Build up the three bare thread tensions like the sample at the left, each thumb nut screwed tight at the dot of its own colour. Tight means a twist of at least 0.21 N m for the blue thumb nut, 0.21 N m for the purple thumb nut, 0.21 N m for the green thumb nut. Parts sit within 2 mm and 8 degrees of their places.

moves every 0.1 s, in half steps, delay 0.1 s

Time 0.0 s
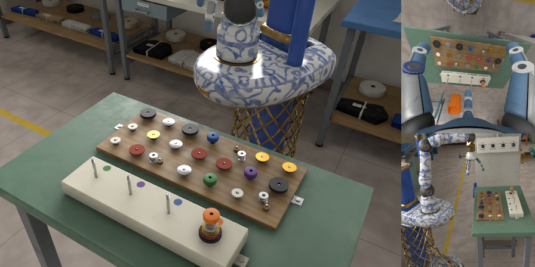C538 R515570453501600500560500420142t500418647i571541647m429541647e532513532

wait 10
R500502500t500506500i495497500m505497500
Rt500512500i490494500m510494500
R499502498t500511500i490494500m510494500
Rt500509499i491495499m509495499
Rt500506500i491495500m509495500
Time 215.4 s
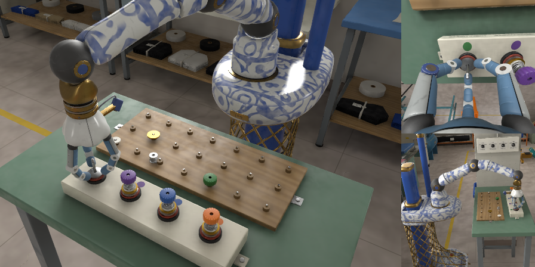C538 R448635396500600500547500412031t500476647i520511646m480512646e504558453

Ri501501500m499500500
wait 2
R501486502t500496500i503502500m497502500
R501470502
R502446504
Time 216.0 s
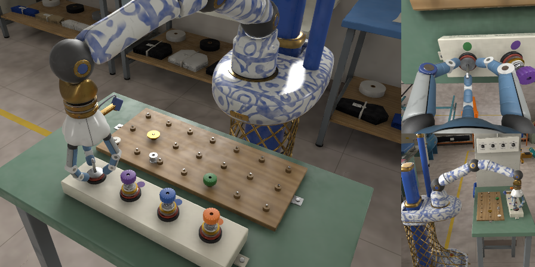C538 R448634396500600500547500412036t500474646i522513646m477513647e505557453

R507432510
R523442535
R537464560i501500500
R547488575e555418542
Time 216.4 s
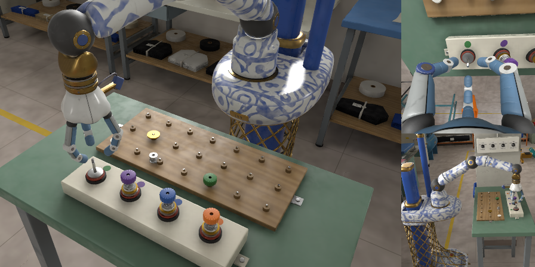C538 R450622400500600500547500412042t500471646i525514646m475515647e508549457

R553506583e557426546
R556516586
R556522586
R553528583
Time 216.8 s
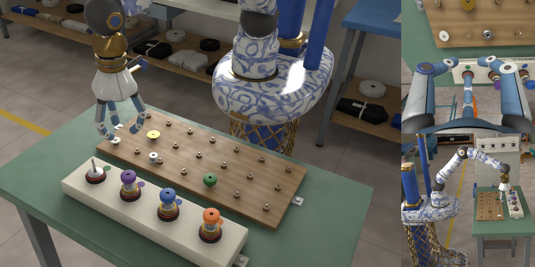C538 R462622417500600499547499412042t500471646i525514646m475515647e519532468

R551532580
R543536568
R534538553
R519534531
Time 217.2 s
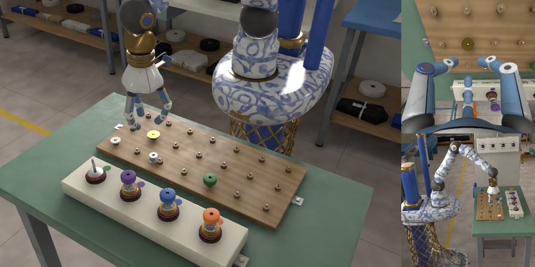C538 R472630435499600499547500412042t500471646i525514646m475515647e526523478

R508524512
R502512504
R501504502
hold
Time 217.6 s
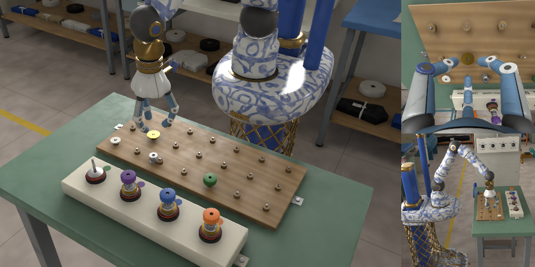C538 R475635439500600500547500412042t500471646i525514646m475515647e526523479

hold
hold
R500510500
R500518500
R500522500
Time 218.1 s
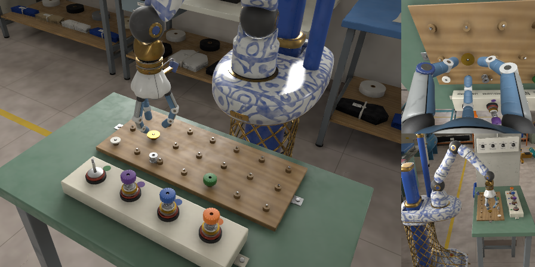C538 R475636439500600500547500412042t500471646i525514646m475515647e525523478

R500522500
R500520500
R500516500t500502500i498499500m502499500
R500510500i497499499m503498499
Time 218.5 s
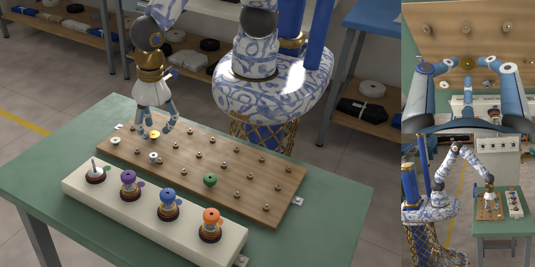C538 R475641439500600500547500412042t500471646i525514646m475515647e524525476

R500506500t500507498i491495497m509495497
Rt500501500i498499500m502499500
Rt500506498i493496498m507496498
Rt500500501i502501502m499501502
